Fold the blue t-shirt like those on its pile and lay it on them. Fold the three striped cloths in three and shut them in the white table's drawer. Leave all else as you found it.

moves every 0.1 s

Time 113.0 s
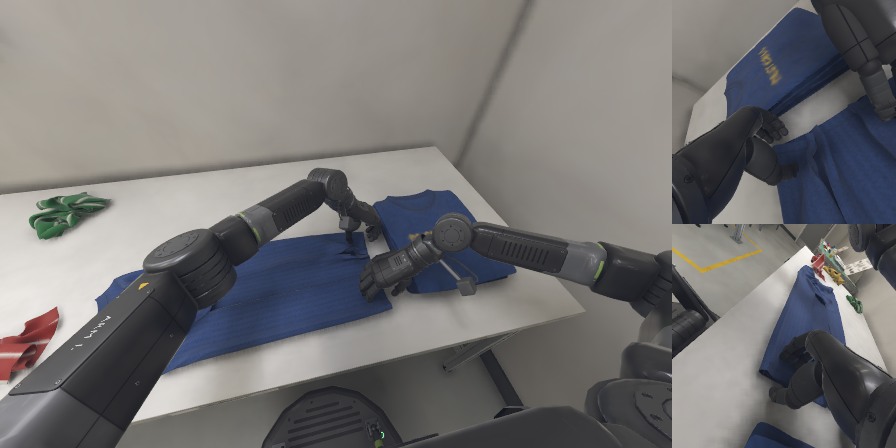C548 R528637315493600498402493479047t515516624i521578626m504578626r487578622l472580609e619575286 L518637357494600498403493476046t515484624i521423625m504422625r488422621l473420609e447580297 E488545

R499505499 L499504499e502498500
R499504499 L499504499e502498501
R500505499t500501500i500500499 L499503499i500500501e502498501
R500506499m500500499 L499503499500500501500i500499501m500499501e502499500
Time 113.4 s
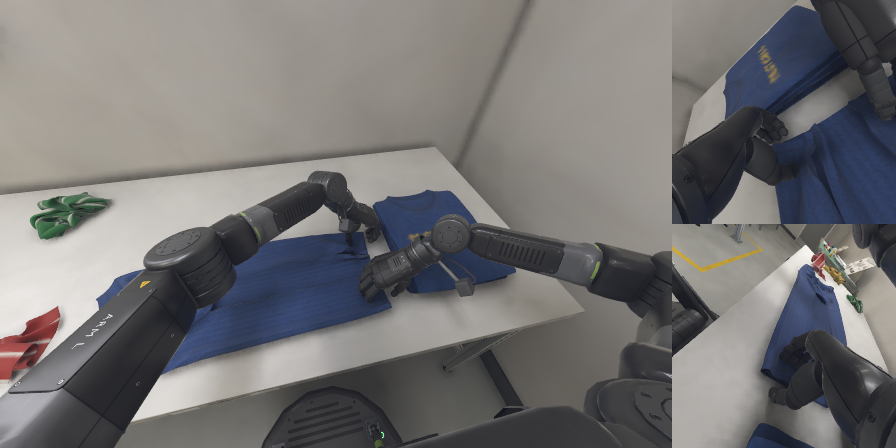C548 R528638316494600499402494479047t515515624i521578626m504578626r487578622l472580609e619576287 L518638358494600498403494476046t515484624i521423625m504423625r488422621l473420609e447579298 E488545

hold
Ri501500500 Lt501501500
hold
Rt500503500i500498500m500498500r500497500l500496500 Lt500498500i500502500m500503500r500502500l500502500
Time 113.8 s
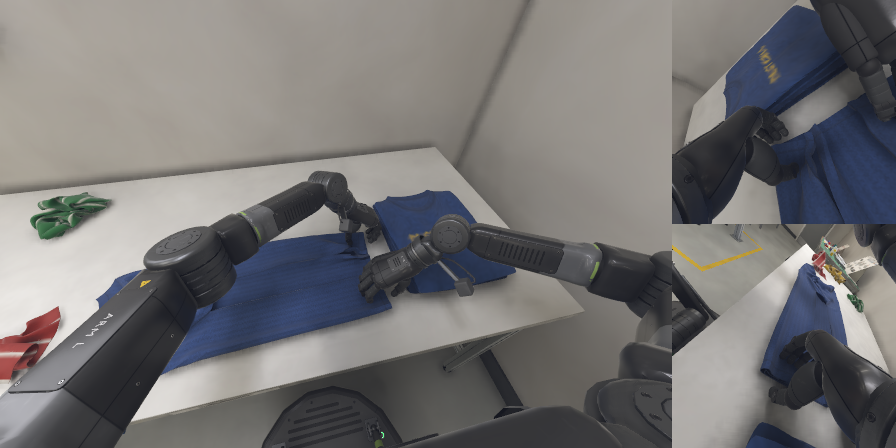C548 R529638316494600499402494479047t515515624i521578625m504578625r487578622l472580609e619576287 L518638358494600498403494476046t515484624i521424625m504422625r488422621l473420609e447579298 E488545

Rt500505500i500495500m500496500r500495500l500494500 Lt500495500i500504500m500505500r500505500l500504500
Rr500495500l500494500 Li500505500l500504500
Ri500496500m500496500r500495500l500494500 Lt500496500m500505500r500505500l500504500
Ri500496500m500496500r500495500l500494500 Lt500496500i500505500m500505500r500505500l500504500
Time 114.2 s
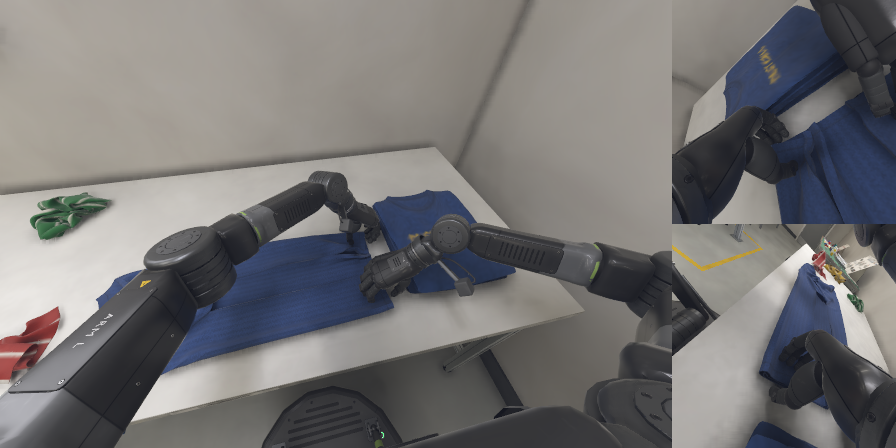C548 R529638316494600499402494479042t515516624i521573625m504573625r487571622l472572609e619576287 L518638358494600498403494476038t515480624i521426625m504429625r488428621l472425609e447579298 E488545

Rt500505500i500496500r500495500l500495500 Lt500496500i500505500m500505500r500504500l500504500
Rt500500501i500496500m500496501r500495500l500495500 Lt500496500m500505500r500504500l500505500
Rt500501500i500496500m500496501r500495500l500495500 Lt500496500i500505500m500505500r500504500l500505500
Ri500496500m500496500r500495500l501495500 Lt500495500i500505500m500505500r500504500l500505500
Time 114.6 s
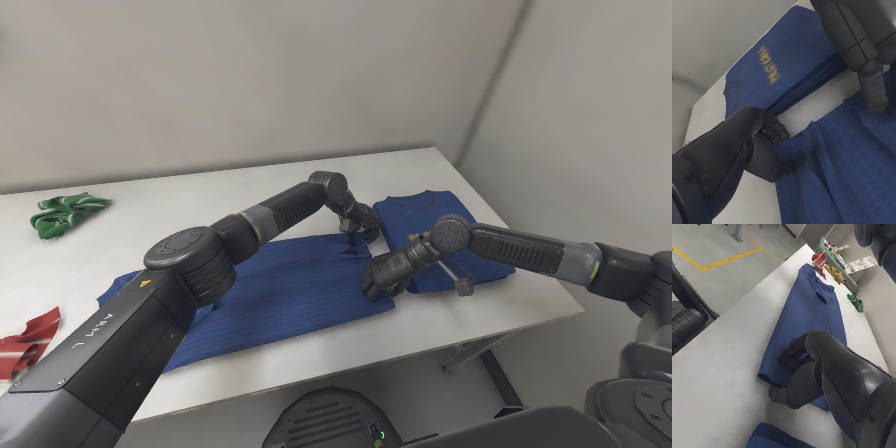C548 R528638316494600499402494479038t515516624i521569625m504569625r487564622l472565609e619576287 L518638358494600498403494476030t515477624i521430625m504435625r488433621l472431609e447579298 E488545

Rt500501500i500496500m500495500r500495500l501495500 Lt500495500i500505500m500505500r500504500l500505500
Ri500496500m500495500r500495500l500495500 Lt500494500i500505500m500505500r500504500l500505500
Ri500496500m500495500r500495500l500496500 Lt500494500i500506500m500505500r500504500l500506500
Ri500496500m500495500r500494500l500495500 Lt501493500i500506500m500505500r500504500l500506500
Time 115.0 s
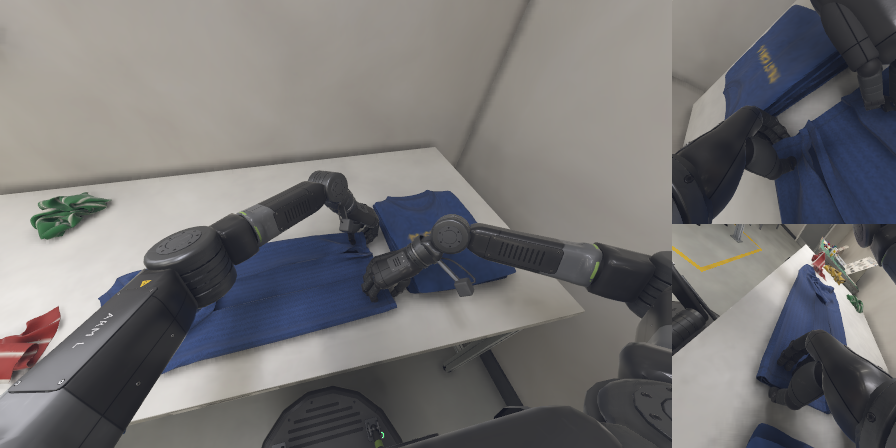C548 R528638316494600499402494479034t515515624i521564625m504564625r487558622l472559609e619576287 L518638358493600498403493476020t514474625i521436626m504441626r488438621l472438609e447578298 E488545

Ri500496500m500495500r500494500l500495500 Lt501493500i500506500m500506500r500504500l500506500
Ri500496500m500495500r500494500l500495500 Lt501497500i500506500m500506500r500505500l500506500
Ri500496500m500495500r500494500l500495500 Lt500498499i500507499m500506499r500505500l500506500
Ri500496500m500495500r500494500l500495500 Li500507499m500506499r500505500l501506500
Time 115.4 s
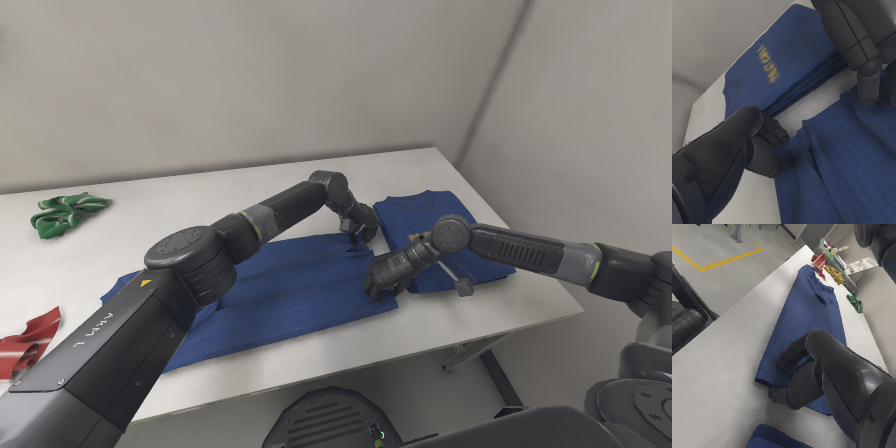C548 R528638316494600499402494479030t515515625i521560625m504559625r487551622l472554609e619576287 L518638358493600498403493476012t515472625i521442626m504447626r488443622l472445610e448578298 E488545

Ri500495500m500495500l500495500 Li500506499m500506499r500505500l501506500
Ri500495500m500495500 Li500505500m500505500r500505500
Ri500495500m500495500 Li500504500r500505500
Ri500495500m500495500 Li500505500r500505500
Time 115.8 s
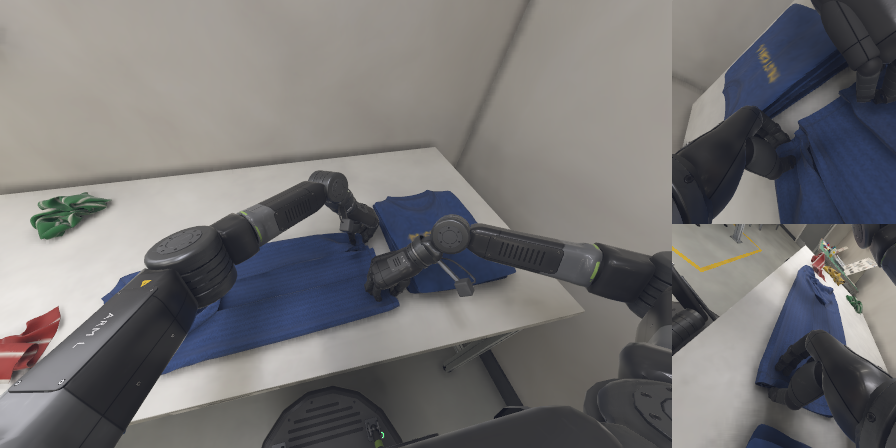C548 R528638316493600499402493479024t515514625i521554626m504554625r487547622l472549609e619576287 L518638358493600498403493476007t515473625i521449626m504452626r488450622l473451610e448578298 E488545

R501506499i500495500m500501500 Lt501495500i500502500m500502499
Ri500494499m500501500 Lt502481495i500508497m501506497
Rt500515498i500496498m500498499 Lt503468489i499514494m501509495
Rt501529494i499490495m500493498 Lt505461482i498519490m501511493
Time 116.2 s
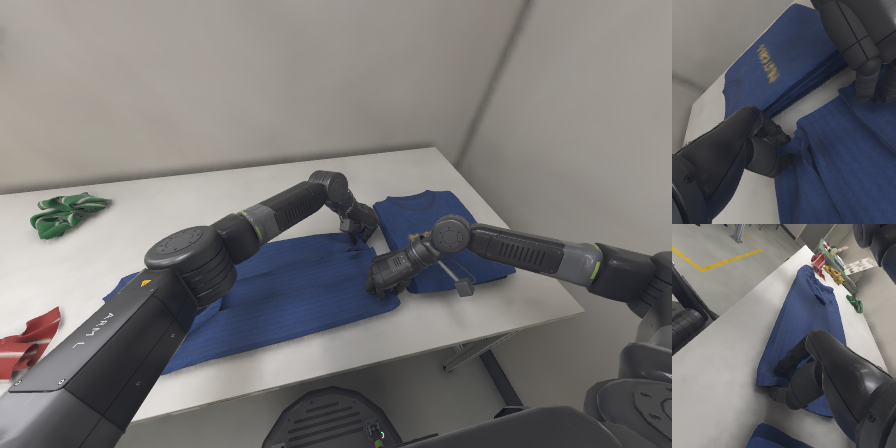C548 R528638316494600499402493479014t515520624i521547624m504551624r487547622l472549609e619576287 L518638358493600498403493476002t515469624i524452625m504452626r488453622l473451610e448578298 E488545

Rt503541488i498485492m501490496
Rt504537486i498484492m501490496 Lt504462482i495518491
Rt504536486i498483491m501489496 Li497519490
hold
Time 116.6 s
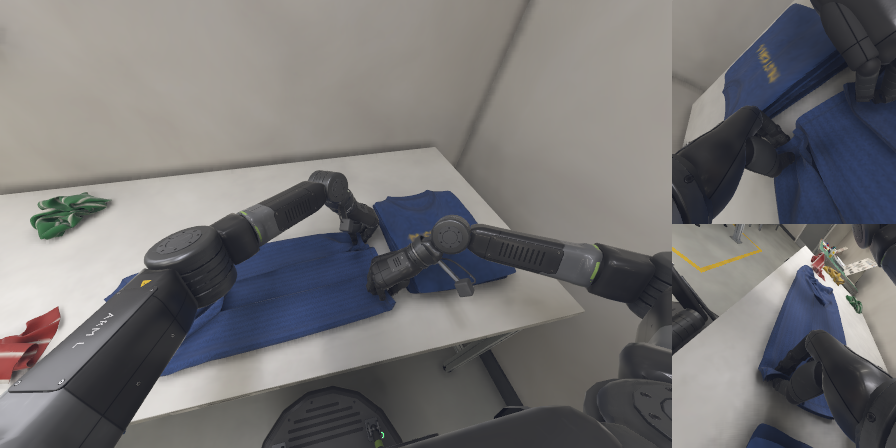C548 R528638316493600499402493479003t515530624i521546624m505549624r487547622l472549609e619576286 L518638358493600498403493476001t515467624i522451625m504451626r488453622l473451610e447578298 E488545

Rt504536484i498481490m501488495 Li497520490
Rm501489495
Rt505537484
hold
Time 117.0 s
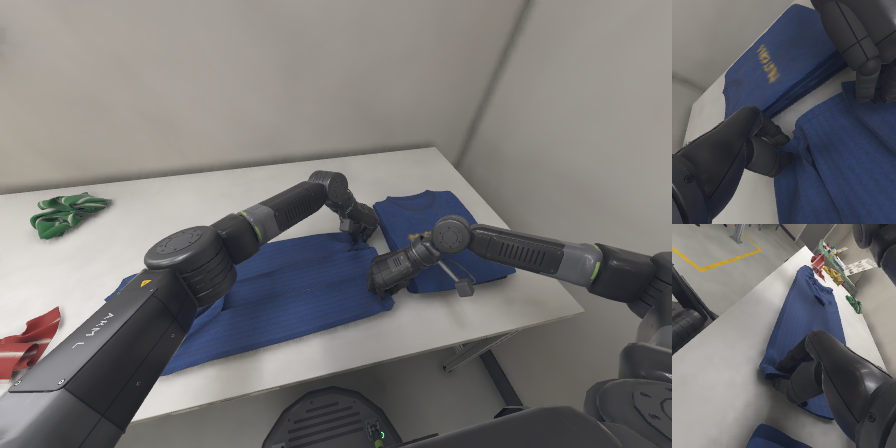C548 R528638316493600499402493479002t515530624i521547624m504547625r487547622l472549609e619576286 L518638358493600498403493476001t515467624i521451625m504451626r488453622l473451610e447578298 E488545

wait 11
R500503498 L499501500500500499500
R500500498 L499498499
R500495498500500498500 L499493499501500498500
R500491498500500497500 L499489499501500497500
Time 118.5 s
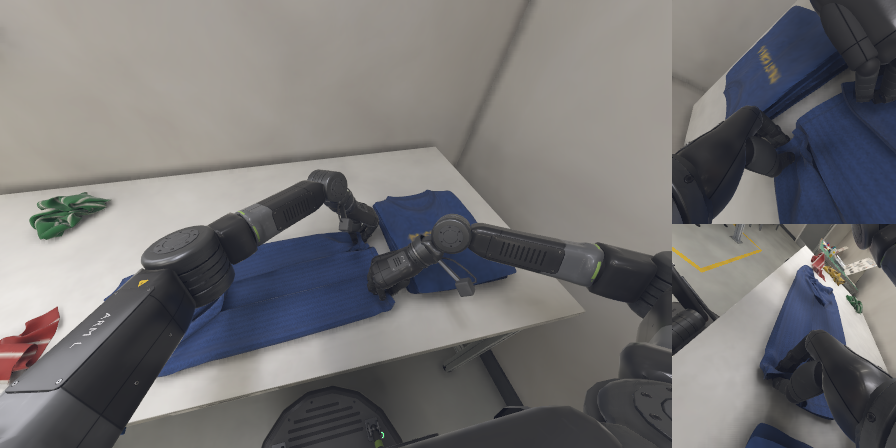C548 R528637315494600499402494479002t515530624i521547624m505547625r487547622l472549609e619575286 L518637358494600499403494476001t515467624i521451625m504451626r488453622l473451610e446578297 E488545

R498489499501500497500 L497488501
R496489499501500498500t504537483 L496488502500500498500e495493502
R495490499500500498500 L494490504500499498500e495491503
R495491500 L492491505e495492501
